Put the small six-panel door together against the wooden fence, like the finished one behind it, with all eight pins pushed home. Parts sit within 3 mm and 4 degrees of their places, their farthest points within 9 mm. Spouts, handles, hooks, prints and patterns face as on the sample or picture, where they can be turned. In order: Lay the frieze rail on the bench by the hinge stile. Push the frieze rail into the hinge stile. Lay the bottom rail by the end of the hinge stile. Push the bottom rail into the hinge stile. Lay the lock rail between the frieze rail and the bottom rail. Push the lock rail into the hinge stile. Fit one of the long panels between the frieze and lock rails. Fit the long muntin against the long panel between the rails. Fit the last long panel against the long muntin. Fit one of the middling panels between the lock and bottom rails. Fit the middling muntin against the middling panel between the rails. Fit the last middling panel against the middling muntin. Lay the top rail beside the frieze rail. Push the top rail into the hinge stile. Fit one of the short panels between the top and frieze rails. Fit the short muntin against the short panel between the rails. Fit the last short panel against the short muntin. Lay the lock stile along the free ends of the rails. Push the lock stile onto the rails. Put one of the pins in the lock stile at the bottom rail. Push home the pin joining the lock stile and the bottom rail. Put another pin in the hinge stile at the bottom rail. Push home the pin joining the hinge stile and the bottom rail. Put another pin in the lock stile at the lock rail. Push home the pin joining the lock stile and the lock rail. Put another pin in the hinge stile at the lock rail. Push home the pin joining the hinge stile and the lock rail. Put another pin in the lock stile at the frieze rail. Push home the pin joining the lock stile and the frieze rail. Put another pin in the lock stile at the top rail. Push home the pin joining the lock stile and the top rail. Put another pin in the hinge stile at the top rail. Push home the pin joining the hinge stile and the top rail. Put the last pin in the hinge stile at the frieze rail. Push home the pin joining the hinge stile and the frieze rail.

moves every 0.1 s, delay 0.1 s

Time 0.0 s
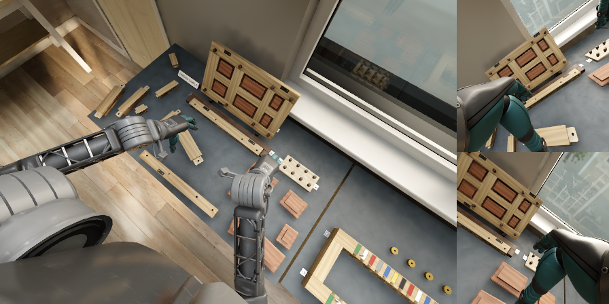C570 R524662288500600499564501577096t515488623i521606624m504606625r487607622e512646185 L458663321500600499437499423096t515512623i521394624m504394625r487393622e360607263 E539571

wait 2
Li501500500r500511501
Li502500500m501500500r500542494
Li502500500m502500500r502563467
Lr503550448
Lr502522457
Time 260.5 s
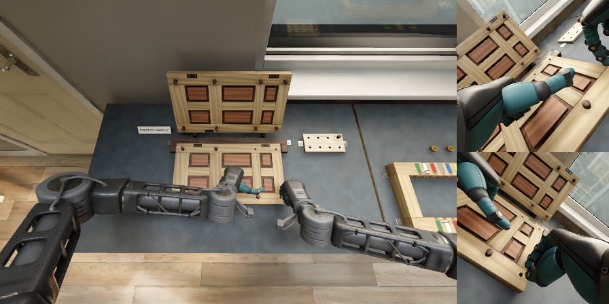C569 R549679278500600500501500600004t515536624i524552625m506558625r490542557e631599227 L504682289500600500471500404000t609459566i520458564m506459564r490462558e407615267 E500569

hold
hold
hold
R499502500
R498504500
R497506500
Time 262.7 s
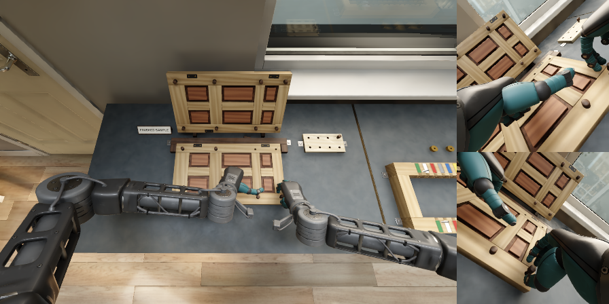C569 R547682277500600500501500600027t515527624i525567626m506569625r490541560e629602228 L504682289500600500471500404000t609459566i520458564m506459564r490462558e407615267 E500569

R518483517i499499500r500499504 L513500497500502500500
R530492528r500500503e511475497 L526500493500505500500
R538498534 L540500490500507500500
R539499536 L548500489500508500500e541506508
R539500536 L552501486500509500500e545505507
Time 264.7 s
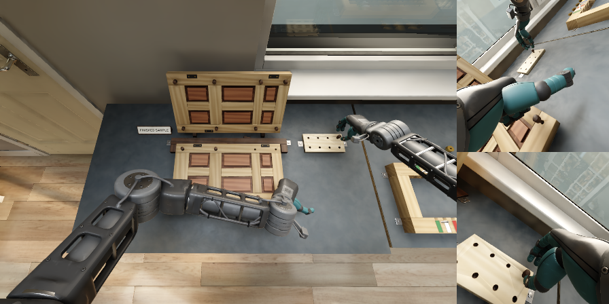C569 R617683341500600500501500600027t515526624i524567625m506568625r490540566e630590239 L548682277500600500447500415000t609459566i520458564m506459564r490462558e444619269 E500569

R501511500
hold
hold
hold
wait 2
Rt500504500i500496500m500496500 L499506491
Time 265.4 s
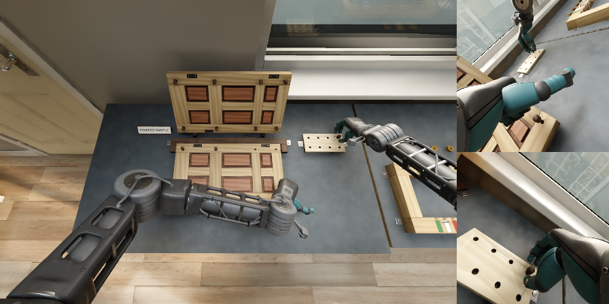C569 R617687341500600500501500600027t515526624i524567625m506568625r490540566e629592240 L548682277500600500447500415000t609459566i520458564m506459564r490462558e444619269 E500569

L498512483
Ri500495500m500496500 L498516484
Rt500503500i500495500m500496500 L498516491
Rt500503500i500495500m500496500 L499513496
Ri500495500m500496500 L499510498
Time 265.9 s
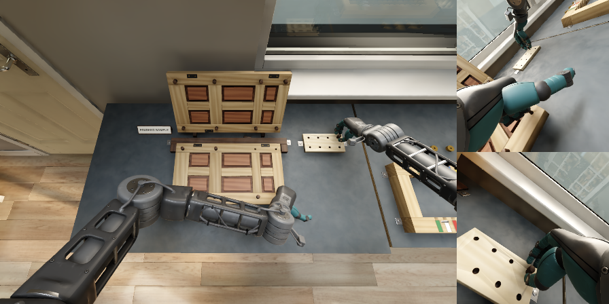C569 R617687341500600500501500600017t515530624i524561625m506563625r490540566e629592240 L547688272500600500447500415000t609459566i520458564m506459564r490462558e444622266 E500569

Rt500503500i500495500m500496500 L498512498m499500500
Rt500503500i500495500m500496500 L497515498
Rt500503500i500495500m500496500 L496517497m498500501e501502498
Rt500499500m500496500 L496518497m499500501
Rt500503499i499498499m500500499 L496517498
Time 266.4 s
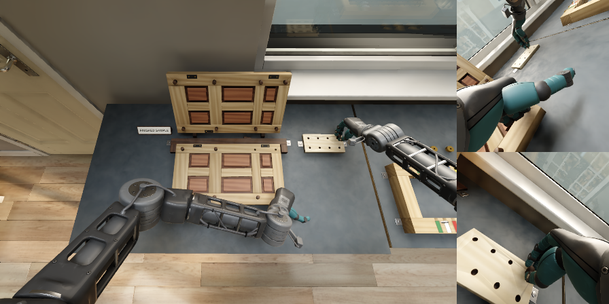C569 R617687341500600500501500600008t515533624i524555626m506557625r490540566e629592240 L547691271501600501447501416000t609459566i520458564m505460563r490462558e444624265 E500569

Rt501508498i499498499m500499499r500500498 L496516497m501499502
Rt502513496i499497498m500497498r500500497 L495514496m502498502
Rt501511497i499496498r500500497 Lm503498503
Ri499494498m500494498r500500497 Lm502497503
Rr500500497
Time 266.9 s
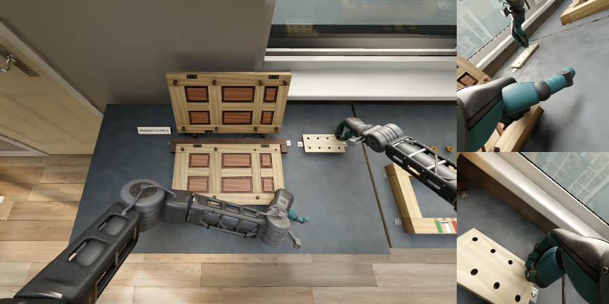C568 R617688341500600500501500600005t515535624i524554625m506557625r490540563e628593240 L547693271502600502446503416000t609459566i520458564m506460564r490462558e444624264 E500569

Rr500500497 Lm499499502
Rr500500497 Lm497500502
R499500499 Lm496501501
R498500498t501510497i498496498r500501498 Lm496501501
Lm498501500
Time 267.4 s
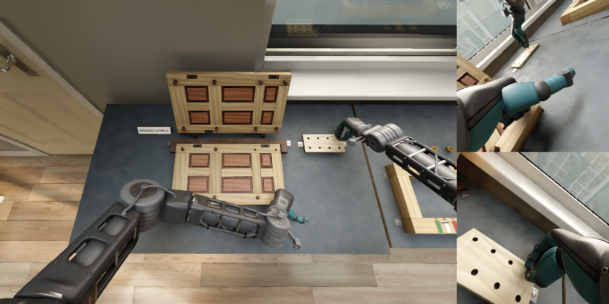C568 R617687341500600500501500600005t515535624i524553625m506557625r490540559e629593240 L547693271502600503447503416000t609459566i520458564m505460564r490462558e444624264 E500569

Lm500499500
Rr500501499 Lm503498500
Lm504497500
R500495498 L496514496
R499484498r499501499 L497514496m503498502
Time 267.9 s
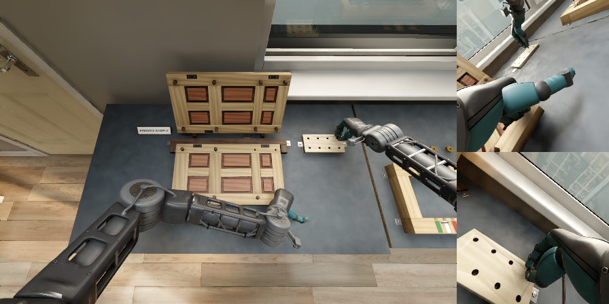C568 R617687341500600500501500600005t515535624i523553625m506557625r490542557e629592240 L547693272502600502446503416000t609459566i520458564m506459563r490462558e444624264 E500569

R495475497e508485494 L497514496m501499503
R486471496 L495514494m499500504
R473477493 L493514494m496501505
R459490490 L491514495m496501505
R451499488 L491514497m496501503
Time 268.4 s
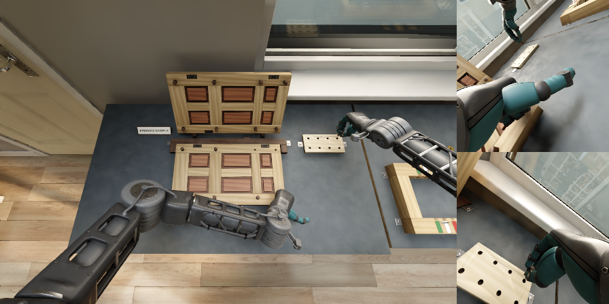C568 R611675340500600501501499600005t515535624i523553625m506557625r489543556e632587237 L547693271502600503447503415000t609459566i520458564m506460565r490462558e444625264 E500569

R449501488 L492515500m497500500
R449501488 L495515501m500499496
R449501488 L497514501m503498494
R449501489e491509512 L497514499m504498495
R450501489e490508514 L495514496m504497497
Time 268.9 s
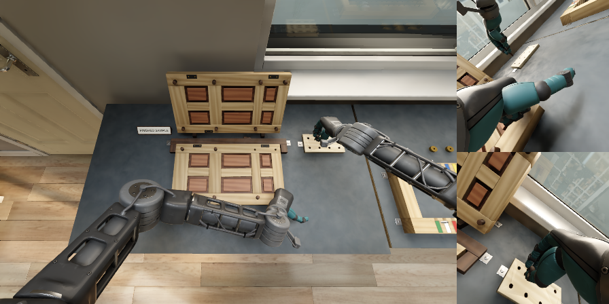C568 R585675334500600500501500600005t515535624i523553625m506557625r489543556e630591239 L547693272502600503446503416000t609459566i520458564m504460563r490462558e444624264 E500569

R449501488 L494512495m503497501
R448501487 L495508497m502498505
R451502488 L496504499m500500508
R457503490i500496499m500494497 L497500501m497500509
R466505494 L498492504m497501508e499494506
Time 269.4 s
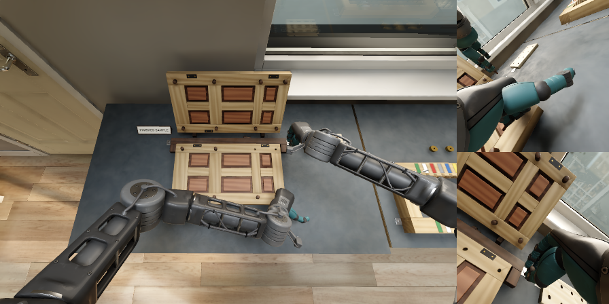C569 R558675329500600500501500600005t515535624i523553625m506557625r489543556e623598247 L547693271501600501446501416000t609459566i520458564m508458563r490462558e445624265 E500569

R478508497 L500480503m497502505e499491509
R490509498 L494474508499499500500m498502497
R497506498 L481477518499497500500m500501494
L468486530500494500500m501500494
L462494537500493500500e466489508
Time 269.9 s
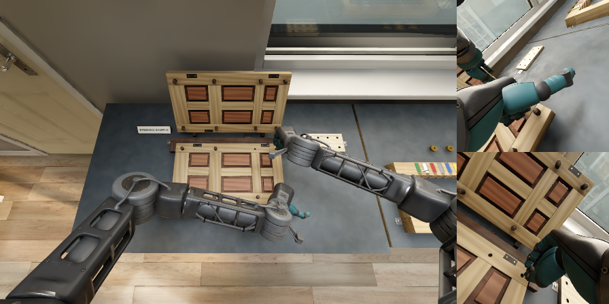C569 R548678327500600500501500600005t515535624i524553625m506557625r489543556e618603250 L543683276500600500448500414000t609459566i520458564m504460567r490462558e440620269 E500569

R500500500 L460499538500493500500e465489507
L460500538500493500500e466489505
L459500539500493500500
L460499539500493500500
L461500537500493501500
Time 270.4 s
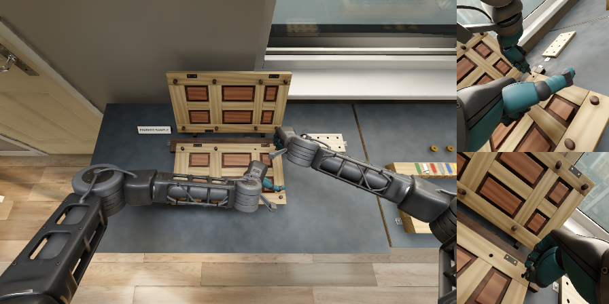C569 R547678327500600500501500600005t515535624i524553625m506557625r489543556e618603250 L522682296500600500460500408000t609459566i520458564m505460564r490462558e422615272 E500569

L464500534500494501500e476489500
L470500528500495500500e481490500
L478499522500496500500e486493500
L487500513e492496500
L495501505500499500500
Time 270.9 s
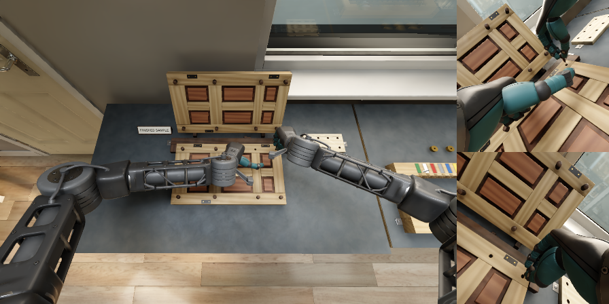C569 R547678327500600500501500600005t515535624i524553625m506557625r489543556e618603250 L505681313500600500470500405000t609459566i520458564m505460564r490462558e410610272 E500569

hold
hold
L500500500
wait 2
R501500501i499497499m499493496
hold
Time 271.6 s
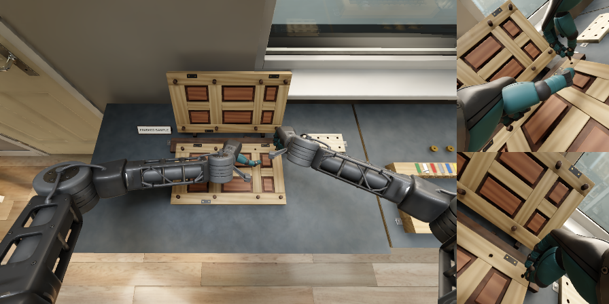C569 R548678327500600500501500600005t515535624i524553625m506557625r489543556e618603250 L504681314500600500470500404000t609459566i520458564m505460564r490462558e409610272 E500569

Rt500508498i499498499m499494497
Rt500506498i499499499m500496498
hold
R500501500
R500503500
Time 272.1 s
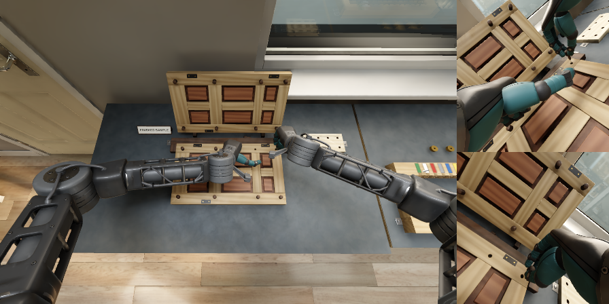C569 R548678327500600500501500600005t515535624i524554625m506557625r489543556e618603250 L504681314500600500470500404000t609459566i520458564m505460564r490462558e409610272 E500569

R499505499
R499506499
R499506499
R500505499
R500505499
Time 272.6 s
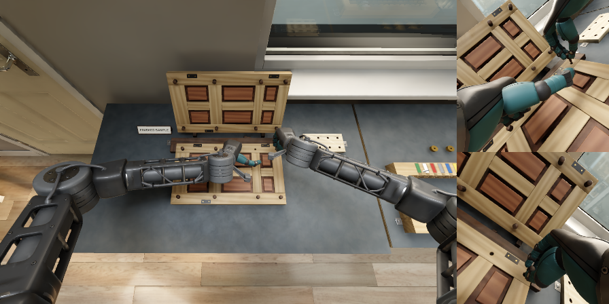C569 R548681327500600500501500600005t515535624i524554625m506557625r489543556e617604250 L504681314500600500470500404000t609459566i520458564m505460564r490462558e409610272 E500569

R500506499
R500506499
R500504499
Rt499508498i499497499m500495498
Rt499506498m500496498
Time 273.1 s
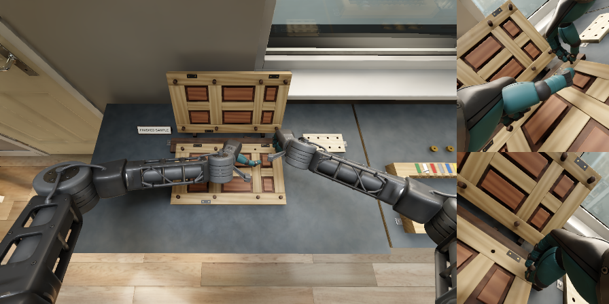C569 R548683327500600500501500600005t515535624i524554625m506556624r489543556e617605250 L504681314500600500470500404000t609459566i520458564m505460564r490462558e409610272 E500569

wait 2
R500501499i499498500
R500502499
hold
R500502499t500507498i499496498m500495498
Rt500508498
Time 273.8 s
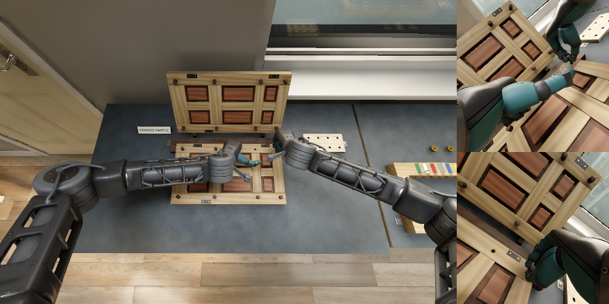C569 R548683327500600500501500600005t515535624i524554626m506556624r489543556e617605250 L504681314500600500470500404000t609459566i520458564m505460564r490462558e409610272 E500569

Rt500510497i499495498m500494498
Rt500507498i500497499m500496498
R500501500t500502500i500499500m500499500
Rt500499500i500501500m500501500
R500500500t500497500i500503500m500503500
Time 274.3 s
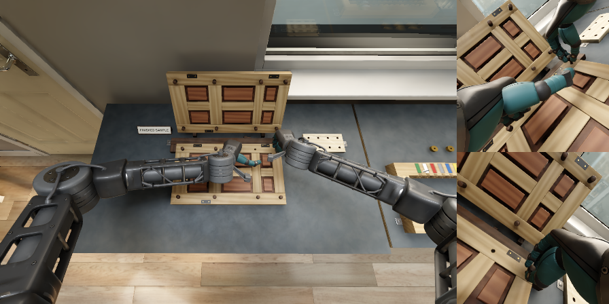C569 R548683327500600500501500600006t515534624i524554625m506557624r489543556e617605250 L504681314500600500470500404000t609459566i520458564m505460564r490462558e409610272 E500569

Rt500495500i500505500m500505500
R500500500t500491500i499515500m500510500r500498504
R500498500t500495500i499512500m500508501r500499505e501496502 L502500500
R501489499i500507500r501499505 L510500503500504500500
R506480496m500501501r501499505 L520500506500508500500
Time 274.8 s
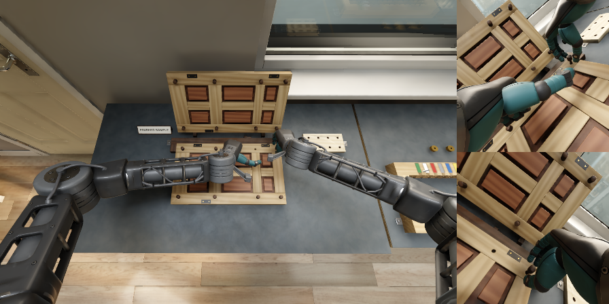C569 R548683326500600500501500600026t515526624i523568625m506567625r489542560e617604250 L504682314500600500470500405000t609459566i520458564m505460564r490462558e410610272 E500569

R517482485r500499505 L531500509500511500500
R529491473i500499500r500499504 L538500511500513500500e529495511
R536498465 L543500511500515500500e534493512
R538499464 L544500513500516500500e537493511
R539500464 L544500514500517500500e539493509
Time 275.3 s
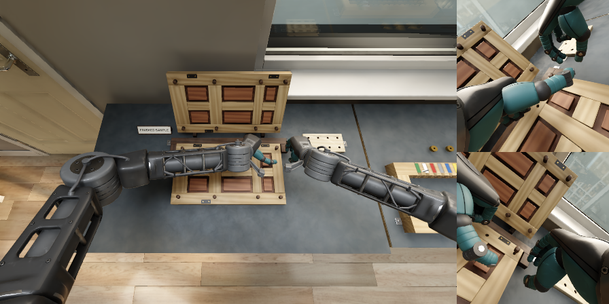C569 R560677314500600500501500600026t515527624i524567625m506567625r490540566e627597240 L523682320500600500448499414000t609459566i520458564m505460564r490462558e423608277 E500569

R539500464 L544500513500517500500e540492506
R538500464 L540500511500515500500e538493503
R538500464 L534500510501512499500e535495501
R538500464 L526500509501509499500e527500497
R537500464 L518500506500507500500e519506494
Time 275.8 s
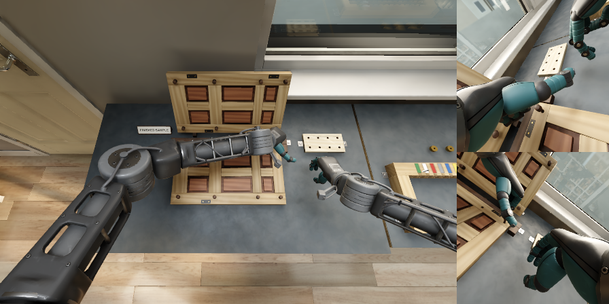C569 R581676295500600500501500600026t515527624i524567625m506567625r490540566e638582220 L544682326500600500427500431000t609459566i520458564m505460564r490462558e444604279 E500569

R534500467 L509500502
R530500471
R523500479500501501500
R517500485
R509500492
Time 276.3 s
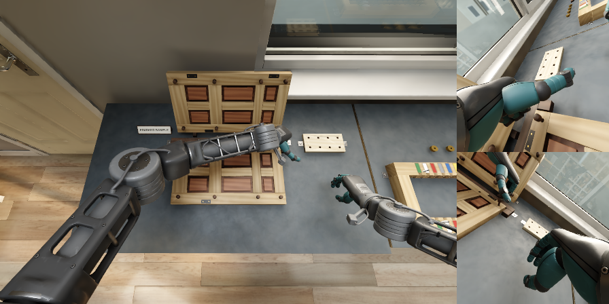C569 R596676280500600500501500600026t515527624i524567625m506567625r490540566e641567205 L548681327500600500424500435000t609459566i520458564m505460564r490462558e449605278 E500569

hold
hold
hold
L497507491e494510495
L494513484e489518491
L494516485e492516491
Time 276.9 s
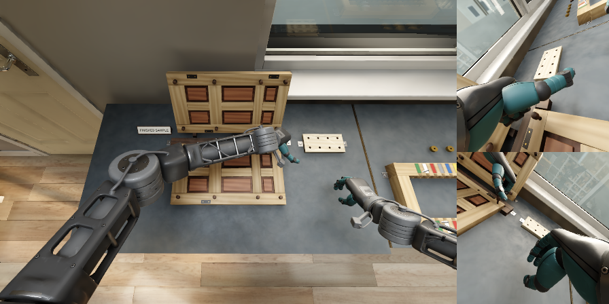C569 R598676278500600500501500600026t515527624i524567625m506567625r490540566e640565204 L547683324500600500424500435000t609459566i520458564m505460564r490462558e448607277 E500569

L497516493
L500513498
L500510499
L498512498m501499500
L497514497m501498500
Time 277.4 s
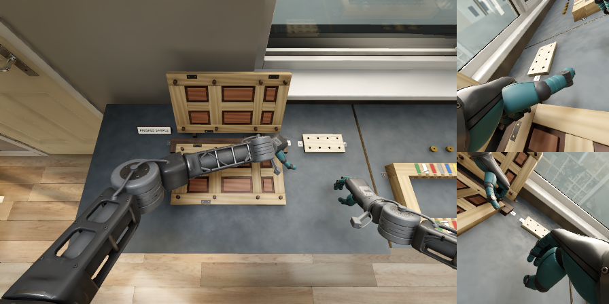C569 R598676279500600500501500600026t515527624i524567625m506567625r490540566e641565204 L546690322500600501424501435000t609459566i520458564m505460564r490462558e446613274 E500569

L497516497m501498500
L498516497m500499499
L497515497
L495515496m499501500
L494515494m498502502
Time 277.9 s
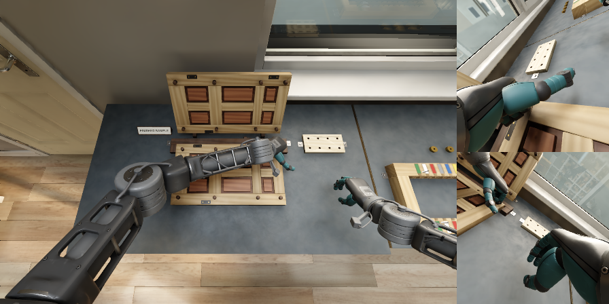C568 R598676279500600500501500600026t515527624i524567625m506567625r490540566e640565204 L546693322501600502424502435000t609459566i520458564m506459562r490462558e448614272 E500569

Lm498502504
R499501497
Lm500498504
Lm501496503
L495515494m502494502
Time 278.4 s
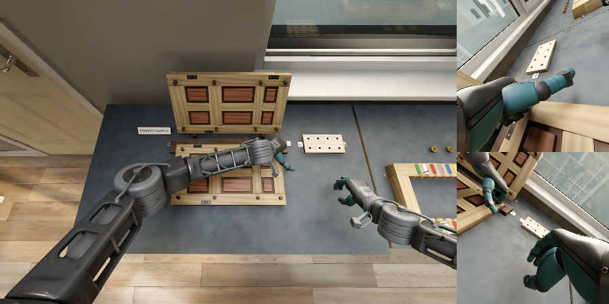C568 R598676279500600500501500600026t515527624i524567625m506567625r490540566e640565204 L546693322502600502424503435000t609459566i520458564m504461565r490462558e447615272 E500569

Lm502494501
Lm502495500
L496515496m500498501
L498515496m499502502
L496515494m497504503
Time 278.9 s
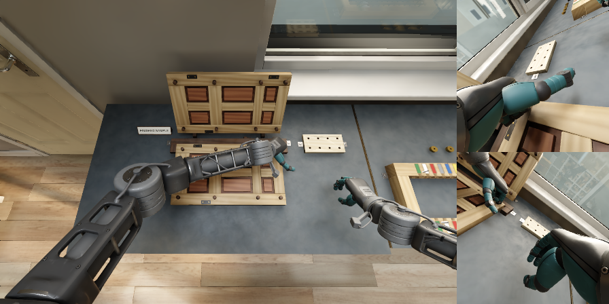C568 R598676279500600500501500600026t515527624i524567625m506567625r490540566e641565204 L546693322502600503424503435000t609459566i520458564m507457562r490462558e447615272 E500569

L495515492m496504503
L493515491m496503504
L491515492
L492515494m500499501
L493515497m503496499
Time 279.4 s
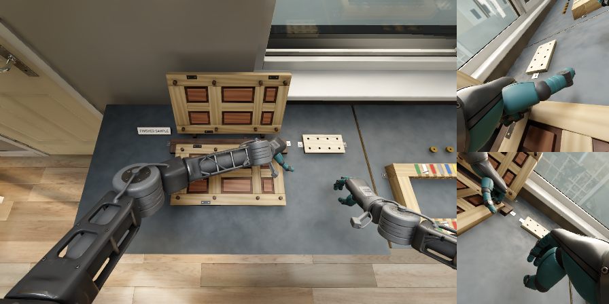C568 R598676279500600500501500600026t515527624i524567625m506567625r490540566e640565204 L545693321502600502424503435000t609459566i520458564m502462566r490462559e446615272 E500569

L495515498m504496498
L496515499m503495499
L495515497m503495500
L493514495m502497502
L494511496m500500504
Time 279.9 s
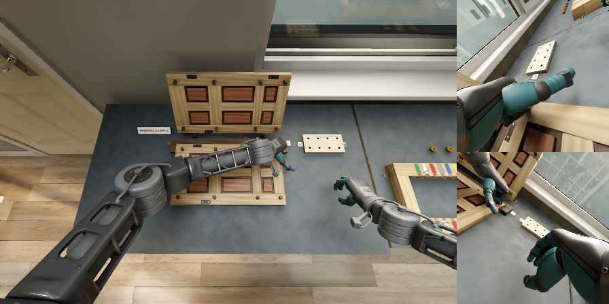C568 R598676279500600500501500600026t515527624i524567625m506567625r490540566e640565204 L546693322502600503424503435000t609459566i520458564m508457562r490462559e447615272 E500569

L495507499m497503505
L497503501
L499498502m496503504
L500488502m496503502e499491507
L500476501m498502499
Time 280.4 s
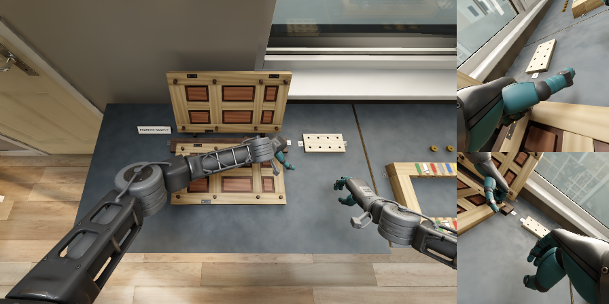C569 R598676278500600500501500600026t515527624i524567625m506567625r490540566e641565204 L546692322500600501424500435000t609459566i520458564m504461567r490462559e448614273 E500569

L493467498500498500500m501499497
L484466494500496500500m503498497
L470477489499492500500
L457491484499489500500e454503497
L450498481500487500500e451505492
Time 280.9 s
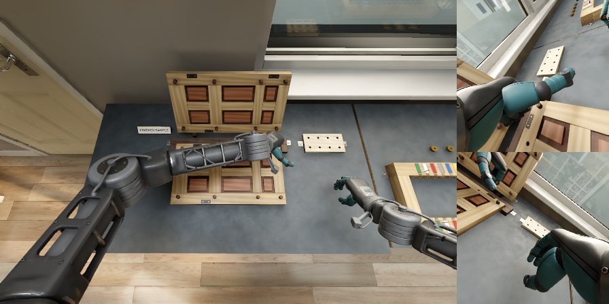C569 R598676278500600500501500600026t515527624i524567625m506567625r490540566e640565204 L537677319500600500430500428000t609459566i520458564m505460564r490462558e436610276 E500569

L449500481500486500500e452506488
L450499481499486500500e455506485
L450499481499487500500e457504483
L450499482500487501500e458502481
L450499482500487501500e460500479
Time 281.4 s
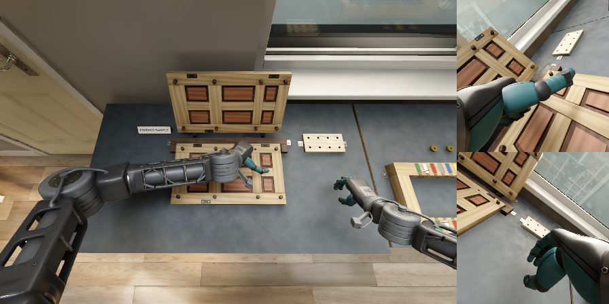C569 R598676278500600500501500600026t515527624i524567625m506567625r490540566e641565204 L509677309501600500450500413000t609459566i520458564m505460564r490462558e410613270 E500569

L454499482500488500500e464499479
L460499485500489500500e469497481
L469500488499491500500
L478499492499493500500
L488500496
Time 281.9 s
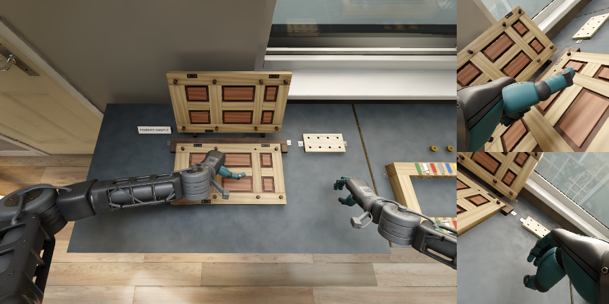C569 R598676278500600500501500600026t515527624i524567625m506567625r490540566e641565204 L488676301501600500469500405000t609459566i520458564m505460564r490462558e392612260 E500569

L496500499
L500501500
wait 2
Rt500496501i500505501m500497498
Rt500486503i498517503m499485488
Rt500472502i495528501m499476469
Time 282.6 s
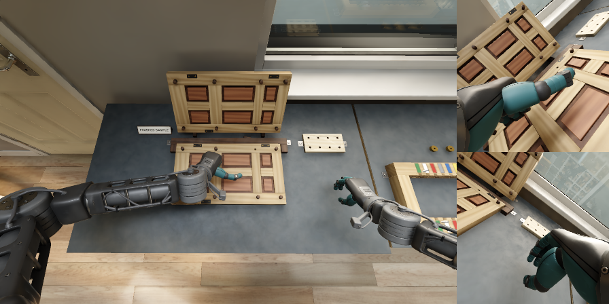C569 R598676278500600500501500600027t515526624i524568626m506567625r490540566e641565204 L486676301500600500470500404000t609459566i520458564m505460564r490462558e390612258 E500569

Rt500468498i495530497m500483462
Rt500476496i494521495m501493469
Rm501498483
Ri497504499
Rm500500495
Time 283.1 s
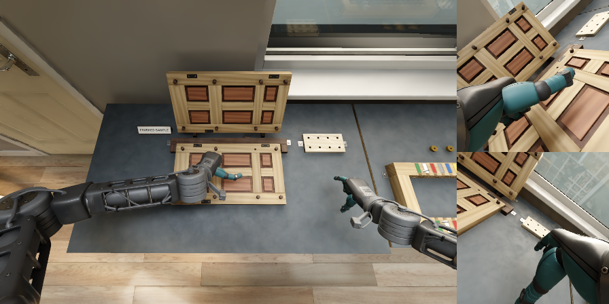C569 R598676278500600500501500600070t515489623i516605624m506543580r490540566e641565204 L486676301500600500470500405000t609459566i520458564m505460564r490462558e390612258 E500569

Rm500501496
hold
B500504500
B500516500
B500533500
